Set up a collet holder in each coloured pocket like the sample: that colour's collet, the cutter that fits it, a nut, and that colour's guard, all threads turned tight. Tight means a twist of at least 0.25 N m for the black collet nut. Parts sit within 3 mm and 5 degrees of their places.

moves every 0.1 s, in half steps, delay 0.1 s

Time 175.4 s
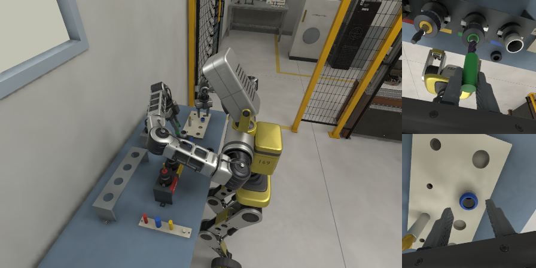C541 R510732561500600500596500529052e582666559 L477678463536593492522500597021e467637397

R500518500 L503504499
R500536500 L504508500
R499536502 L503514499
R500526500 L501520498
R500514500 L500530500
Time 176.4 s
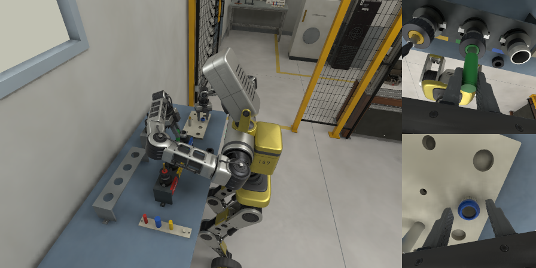C541 R510739561500600500596500529052e580665559 L477690463536593491523500597021e465643396

L498516499e500498500
L500510500
hold
hold
hold
hold
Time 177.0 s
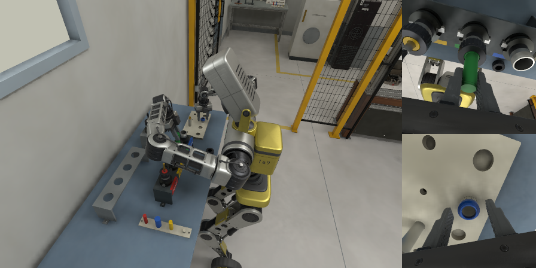C541 R510739561500600500596500529052e580665559 L477694463536593491523500597021e464644396

R500500500500500500470 L500504500500500500513
hold
hold
hold
R500490500 L500488500
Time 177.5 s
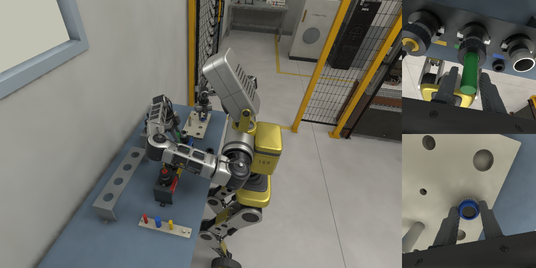C541 R510739561500600500596500529032e580665559 L477694463536593491523500597034e464644396

R500474500 L500468500
R495454490500498500500 L499446497
R489436472500494500500 L497434489
R481432454500488500500 L488442465501498503500
R475440436500480500500 L476466434501494505500
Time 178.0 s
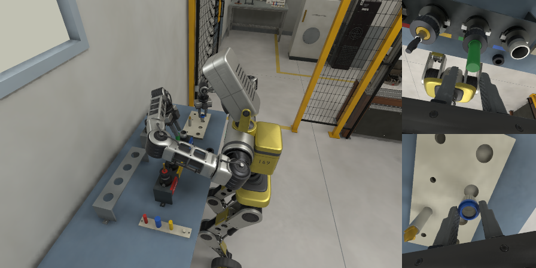C541 R509728558500600500595500531032e581665559 L476683461536593492523500597034e465640395

R469450423500474500500 L467490410501492505500
R468454418500468500500 L464508401502490508500
R468458418498464499500 L463516398501488510500e504502393
R468460418498464499500 L464518397500488512500e513502393
R468460418500464500500 L463518398500488512500e520508397
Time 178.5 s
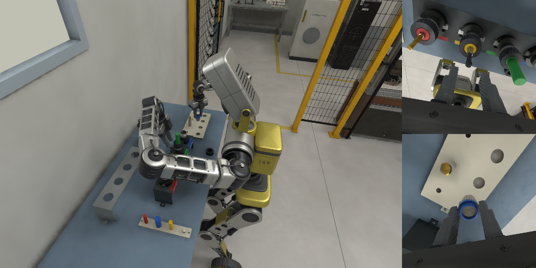C541 R500715537500600500583500556032e570661562 L467682437529596496514500599034e464638371

R468458418500464500500 L463520398500486512500e525514401
R468458418500464500500 L464522401500486512500e531516406
R468458418500464500500e420452489 L466528405500486512500
R468460418499466502500 L466542412499488513500
R468458418499466502500 L469558419499488513500
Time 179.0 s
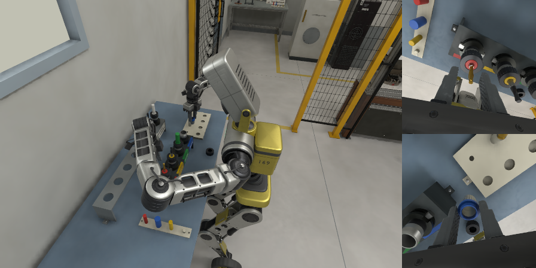C541 R492704515500600501560500580032e550651561 L458689411518598500501500600034e471642345

R468460418498464499500 L472570422500486512500
R468462418498464499500 L472574422498486511500
R470466421500468500500 L470576421497486512500
R474476431500472500500e436468459 L471574424497486512500e540528449
R480492448500478500500e453478469 L473574425497488512500e542524457
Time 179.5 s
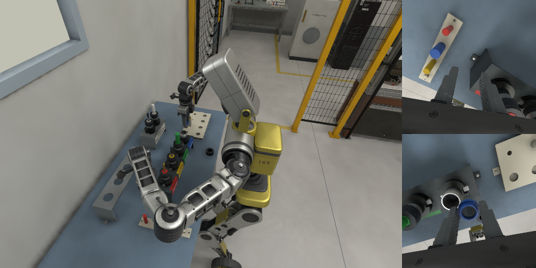C541 R484695494500600500532499595032e528640553 L450708390507600501488500599034e481652328

R488512469499486502500 L476574432498490511500
R494518487497492501500 L481566446499492509500
R498510496 L487552467
R500502500500500500500 L495534485
L498516496
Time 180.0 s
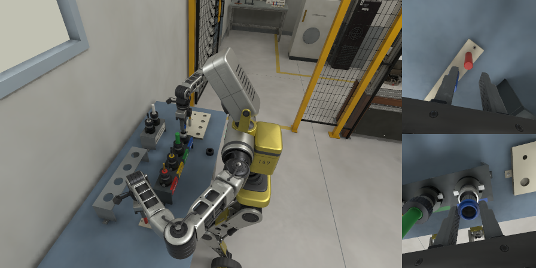C541 R481697488500600499523501597032e521639548 L445725376500600500482500598034e489658320

hold
hold
hold
R498504499 L500516500
R498510499 L498536499
R498518499 L498548499
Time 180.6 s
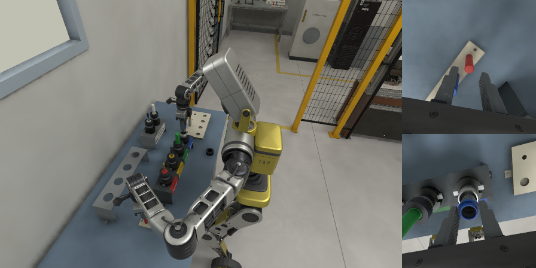C541 R481697488500600500523500597032e521639548 L445727376500600500482500598034e489659320

R501524498 L498548499
R501526498 L500538500499498502500
R500526500 L500526500
R500520500 L502514501500500500500
R500514500 L500504500
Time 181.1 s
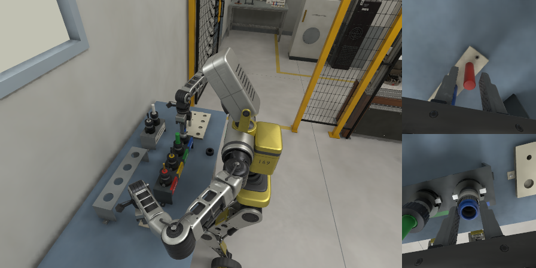C541 R481702487500600500523500597032e519641548 L444737375500600500481500598034e488663322

R500508500
R500504500
hold
hold
R500502500500500500513 L500500500500500500473
hold
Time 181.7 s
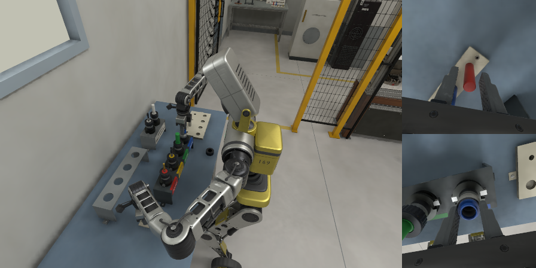C541 R481705487500600500523500597032e519642548 L444738375500600500481500598034e488663322

hold
hold
R500490500 L500490500
R500474500 L500470500
R500462507500502500500 L503444507
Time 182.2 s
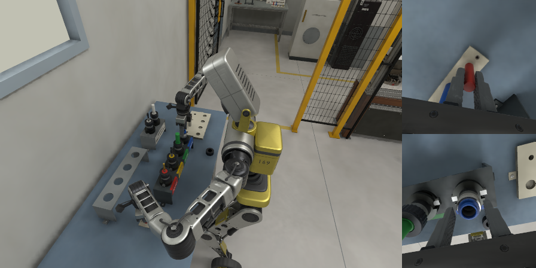C541 R481705487500600500523500597045e519642548 L444737375500600500481500598016e488663322

R503458523500506500500 L509424517500502500500
R505472545500514500500e540492522 L515414530500508500500e497468505
R507492570500524500500e556506531 L521412543500512500500
R510512585500530500500e564524536 L526414553498516499500
R508524591500534500500e567532536 L530418560499518497500
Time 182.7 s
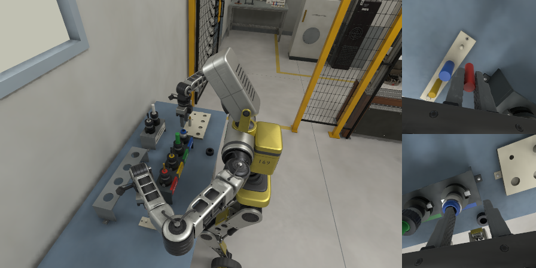C541 R482698499500600500536500593045e528641553 L448716383499600500487500599016e488656322

R510530592501536498493e566532530 L528420561501518498500
R509530590501536498500e561528523 L530422560500518500500
R509528590500536500500 L530422560500518500500
R508528591502536501500 L530420560500518500500
R511530591502536501500 L530420560501518498500
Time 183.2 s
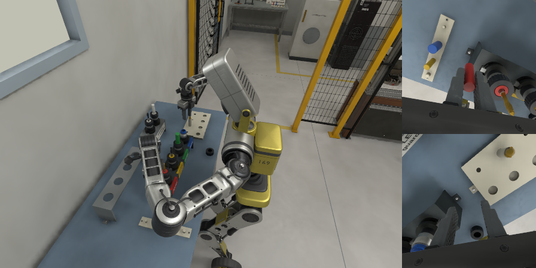C541 R485705523500600499564501577038e545649560 L456694399499600500504500600016e481647330

R509530590500536500500 L528422559501518498500e477452549
R510532585500536500500 L525432555500516500500
R508534577503532499500 L522446548500516500500
R507536558503526499500 L517474534500514500500
R503532534500516500500 L509504520500508500500
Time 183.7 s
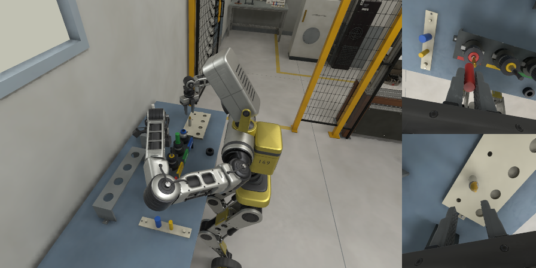C541 R487714545500600500585500553038e557656562 L463677413500600500520500598016e475636342

R501524517500508500500 L504518509500504500500
L501514503
hold
hold
hold
hold
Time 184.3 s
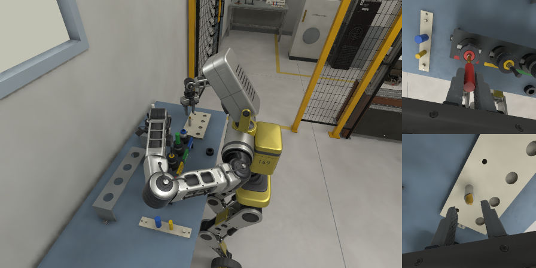C541 R488718549500600500588500548038e558657562 L464679415500600500523501597016e474637344

R500524500 L500502500
R502550501 L500508500
R502566501 L500514500501500498500
R500566500 L502520501
R500552500 L500530500
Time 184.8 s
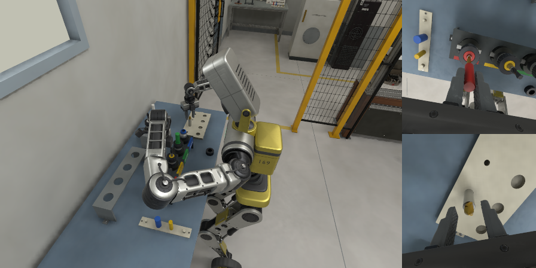C541 R488728549500600500588500548038e557658562 L464681415500600500522500597016e474637344

R500536500 L500540500
R500518500 L500546500
L500546500e498514496
L500536500
L500524500
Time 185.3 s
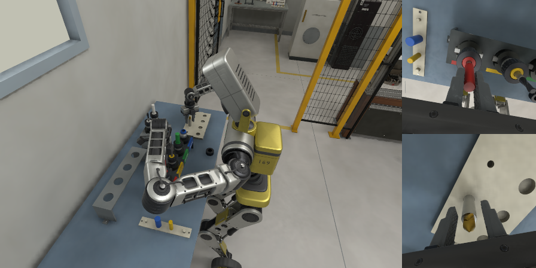C541 R488735549500600500588500548038e556660562 L464692415500600500523500597016e473642343

L500516500
L501510498
hold
L500502500
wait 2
R500500500500500500471 L500502500500500500513
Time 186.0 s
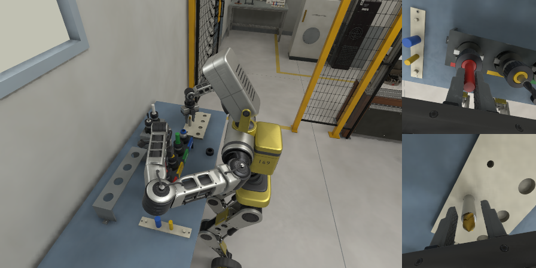C541 R488735549500600500588500548038e556660562 L464695415500600500522500597016e472643343

hold
hold
hold
R500488500 L500490500
R500470500 L500470500
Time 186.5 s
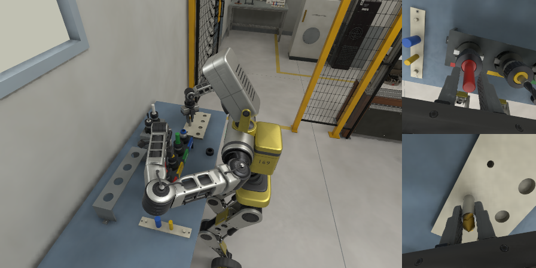C541 R488735549500600500588500548020e556660562 L464695415500600500522500597029e472643343

R497446489500498500500 L501448498500500500508
R496426467500494500500 L500432496
R493420445500484500500e489480498 L503444483500496500500
R491426429500474500500e476472497 L507476465499492497500
R491436418500468500500 L512514444499486495500
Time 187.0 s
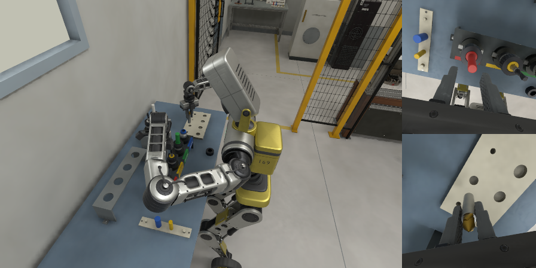C541 R487720542500600500585500553020e556657562 L464682413500600500522500598037e474639342

R491440413500466500500 L516544430499482495500
R491440410500466500500 L517564424499482495500
R490440412500466500500 L517572424500482493500
R490442412498464499500e444456480 L516574423500480493500
R490442412498464499500 L516574426499480495500e564536440
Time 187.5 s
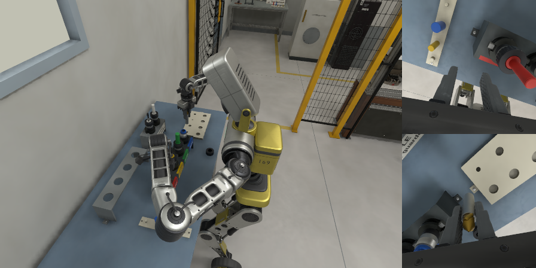C541 R484702517500600500562500578020e544649560 L468696394506600500505500600037e484648327

R491440410500464500500 L516572426499482495500
R491442410500464500500 L515572428501482494500
R492450416500466500500 L516574430501482494500
R491460425500468500500 L515574437499482495500
R493480445497476501500 L512564453499486495500
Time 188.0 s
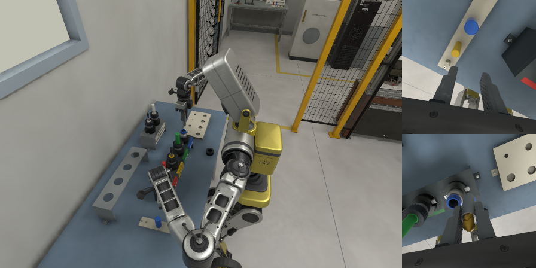C541 R482688494500600501534499594020e528638552 L473716374512599502487500599037e502658312

R495508466497484501500 L508552472499490497500
R498518485500492500500 L503532488
R500512493 L500514496500498500500
hold
hold
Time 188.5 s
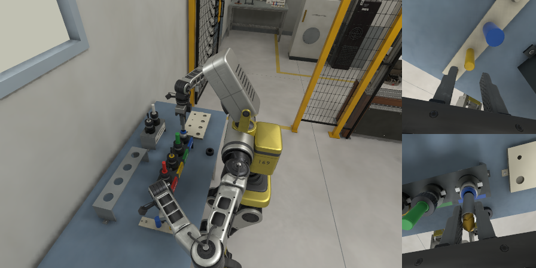C541 R481689487500600500524500597020e521636547 L474725369514599502481500598037e509661310

R501498503
R501500503 L500508500
R500504500 L500526500
R501510498 L500542500
R501514498500498500500 L500550500
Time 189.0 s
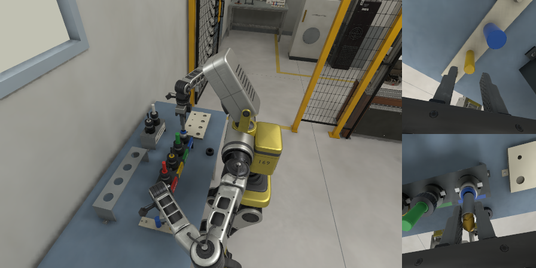C541 R481690488500600500524500597020e521636548 L474729369514599502481500598037e508661310

R500520500e499502502 L500544500
R500526500e499504502 L501532498
R500530500e496510502 L498518499
R500532500e496514502 L500508500
R500526500e498510503
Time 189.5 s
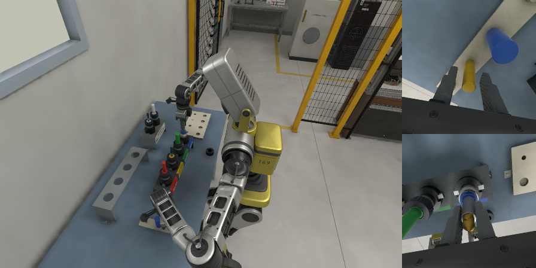C541 R481697488500600500523500597020e521638548 L474738369514599502481500598037e506663311

R500520500e497508501
R500512500e499504502
R500508500
R500504500
hold
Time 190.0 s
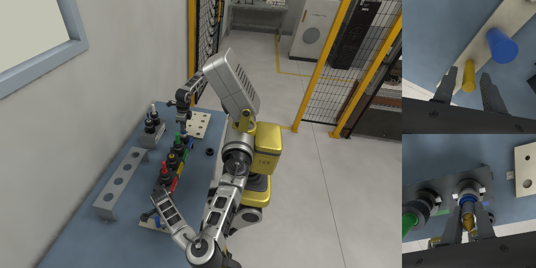C541 R481701488500600500523500597020e520640548 L474738369514599502481500598037e506663311

hold
R500502500500500500512 L500500500500500500472
hold
R500502500
hold
R500492500 L500488500
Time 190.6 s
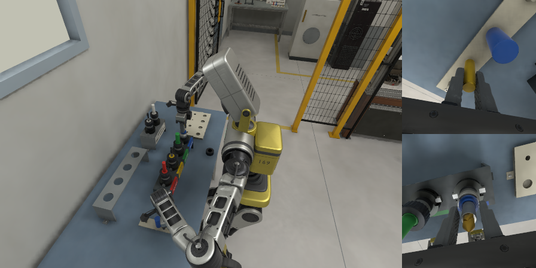C541 R481701488500600500523500597032e520640548 L474738369514599502481500598017e506663311

R500478500 L500468500
R500460500 L499442509500502500500
R500442500 L497418524
R502432501500504500540 L498408543500506500500
R506428501500508500540 L497410559500510500500
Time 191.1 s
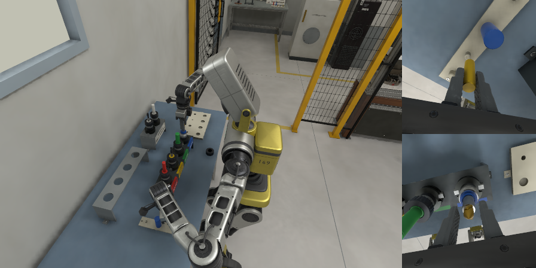C541 R481693488500600500523500597032e521637548 L474726371513599502482500598017e506661310

R518440501501520503540e522468499 L496414570501514498500e432464536
R533460503501542505513e532470505 L495416574501516498500
R551482505505568508500e539476509 L495416574500516500500
R566500507508590510500e542476509 L494418576500516500500
R572518508510606511500 L494418576500516500500
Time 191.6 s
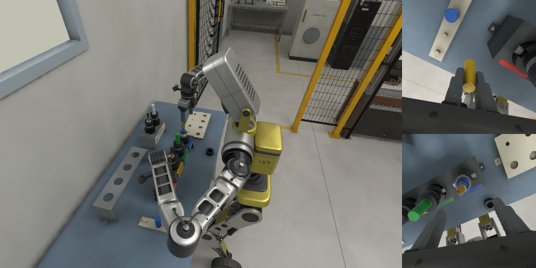C541 R486680488497600501545500589074e528630548 L473705387514599501493500600017e490652320

R571536510513612510500 L497418575500514500500
R569548509515616507500e504474486 L496422577500514500500
R566554507517616503500e490470478 L496426581501516498500
R563558508517616499500e479476476 L493438589501516498500
R557564506515616495500e471488478 L492454598500516500500
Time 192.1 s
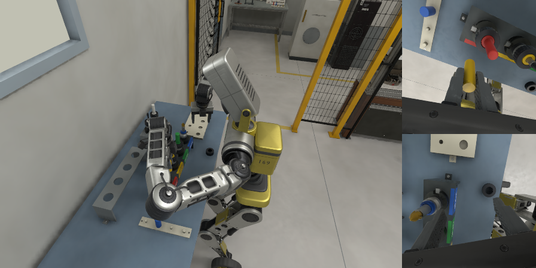C541 R507690490499598519600500502074e531623546 L472681409514599499508500600017e476639340

R550570502514616492500e465502484 L494472604502516501500
R542574500513616489500e466516491 L494492604502514501500
R533576496510616487500e473544510 L493510585502510501500
R522578495507614485500e485590540 L496522558500506500500
R515582490505614484500e508622561 L497522528
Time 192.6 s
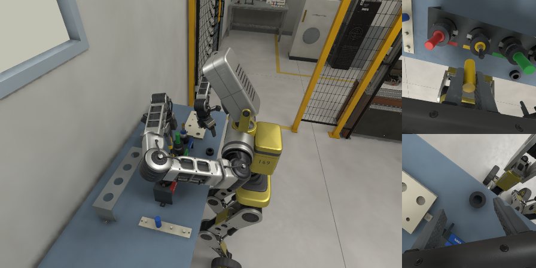C541 R519709491530594517550499413074e523626544 L470675435514599497521500598017e467632366

R510582487503614483500e535624563 L498514511
R505576487499604486500e555608552 L500504500502500501500
R502568489497590489500e562578540
R500556493496566491500e554556527
R498540496496540495500e536538514
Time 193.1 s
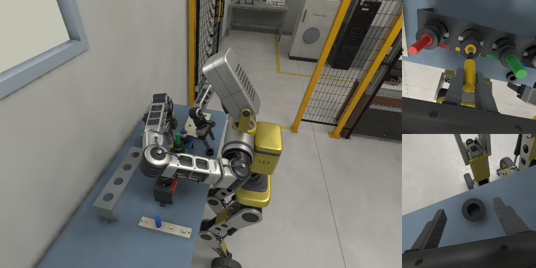C541 R522730488543588479456500410074e532654557 L470678439513599497522500597017e466633369

R498524499498520499500 L500500500
hold
hold
hold
R499522497 L500504500
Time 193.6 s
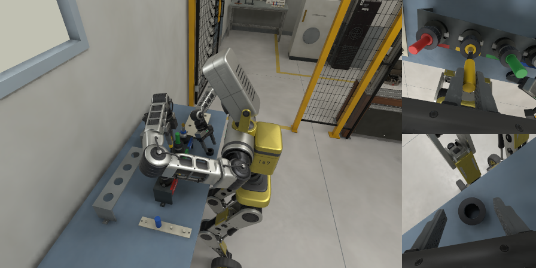C541 R521735488540587469439500421074e537660559 L470678439513599497522500597017e467633369

R499544497 L500508500
R498546499 L499516502
R498534499 L500520500
R500518500 L500530500
L500540500e495514497
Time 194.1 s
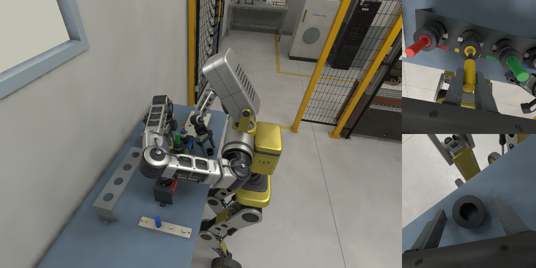C541 R521744487540586470440500420074e533663558 L470681439513599497522500597017e466635369

L500546500e496512500
L500544500
L501536498
R500500500 L500526500
L500516500
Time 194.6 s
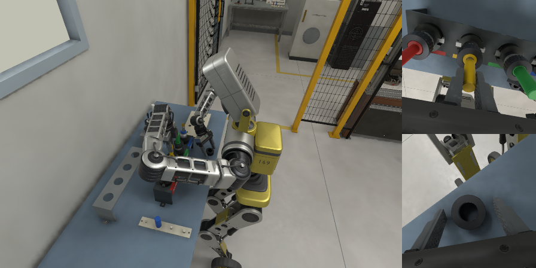C541 R521744487540587470439500420074e533663558 L470692439513599497522500597017e465639368

L500510500
L500504500
hold
hold
R500500500500500500464 L500502500500502500513
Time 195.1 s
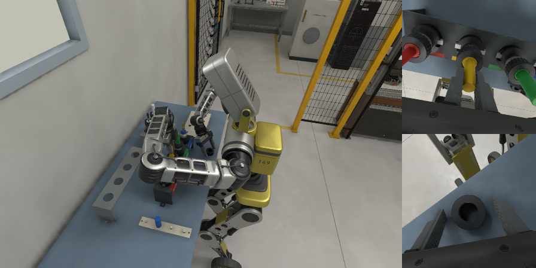C541 R521744487540587470439500420074e533663558 L470694439513599497522500597017e464640368

hold
hold
hold
R500486500 L500488500
R500462500500498500500 L500466500
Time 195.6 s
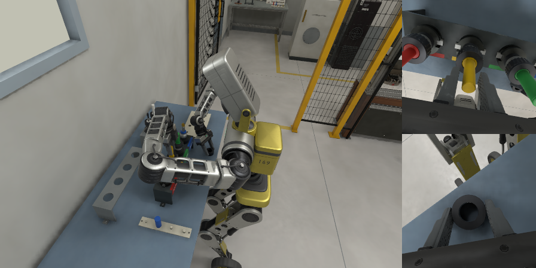C541 R521744487540587470439500420050e533663558 L470694439513599497523500597030e464640368

R497432501500488500500 L500444496500498500514
R496408502500472500500 L499432486
R491396504500456500500 L493444461500494500500
R488392504501444498500e457446479 L488470427501490503500
R484392504501436498500e448440471 L484494402500484504500
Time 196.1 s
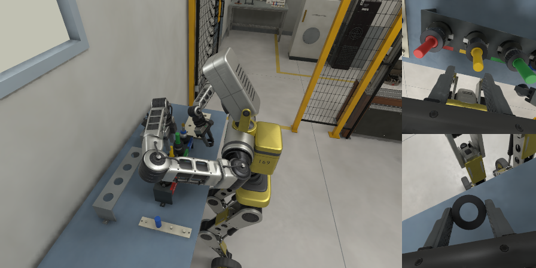C541 R520726488544587478455499411050e533656558 L470681435513599497521500598044e467635365

R479392504501432498500e446442465 L481508391500478504500
R474402505499432497500e450446463 L483518392500476504500
R465418504499432497500e449452457 L483522396500476504500
R450428502500432500500e445458451 L484536406500474504500
R427434501500432500500e446452442 L487558417499474506500
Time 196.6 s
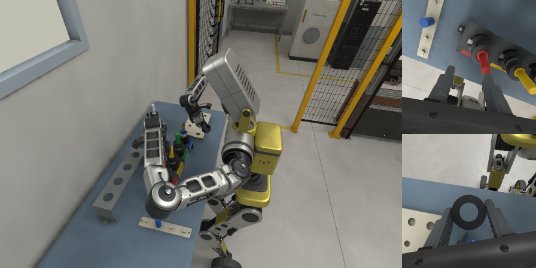C541 R513698489549587510521500402050e520641549 L464684405509600500500500600044e476640338

R414434500500432500500e455434431 L489576426499476506500
R408436498500432500500e470422426 L488584427499476506500
R410444498502436501500e480426428 L487586429499476506500
R415460498502442501500e484444434 L488586430499476506500
R431484498500452500500e489460449 L489586433498476503500
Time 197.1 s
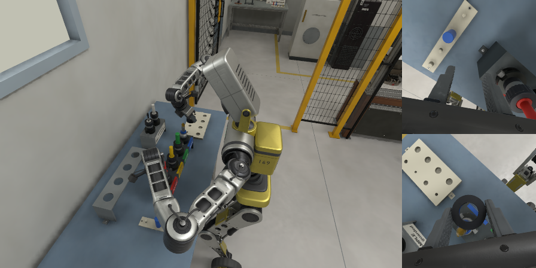C541 R490681489534587536573500432050e510625531 L461705385503600501477500597044e489652321

R456512499499468502500e494474464 L490584436498478503500
R477522500499484502500e498486480 L491574448500482504500
L495558469500488504500
L497538486
hold
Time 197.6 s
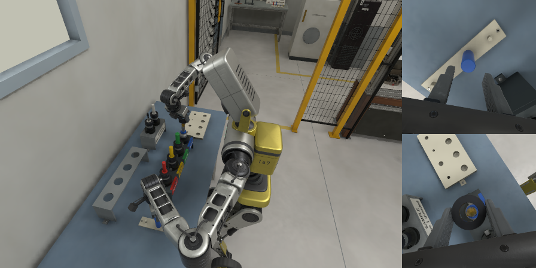C541 R482683489526587542585500448050e508619523 L459725372500600500462500592044e500659314

L500504500
hold
hold
R500504500
R498510499
R498522499
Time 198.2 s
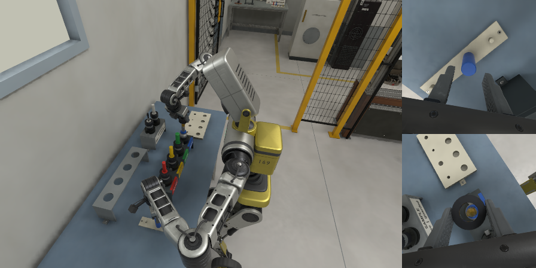C541 R482684489526587542585500448050e508619523 L459726372500600500462500592044e500660314

R498534499502498501500
R500546500
R500552500500500500500
R500550500
R500544500
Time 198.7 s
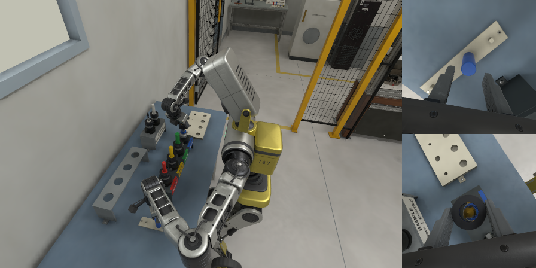C541 R481695489526587543585500448050e505623523 L459726372500600500462500592044e500660314

R500536500
R501528498
R500520500
R500516500
R500514500
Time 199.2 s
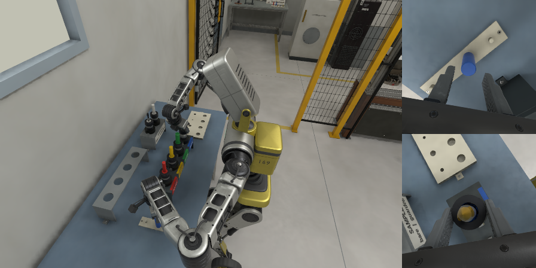C541 R481703489526587543585500448050e502628523 L459726372500600500462500592044e500660314

R500510500
R500506500
hold
hold
R499502502500500500510
hold
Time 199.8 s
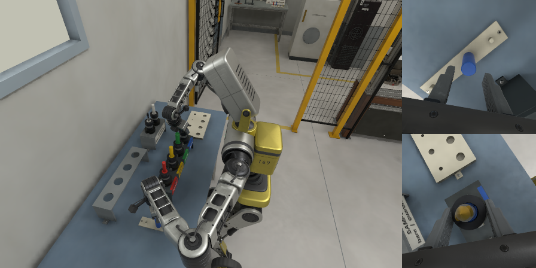C541 R481704488526587543585500448052e501629522 L459726372500600500462500592044e500660314

hold
hold
R500500500499486502500e504492500
R497502501493464503500
R495502501486438503500
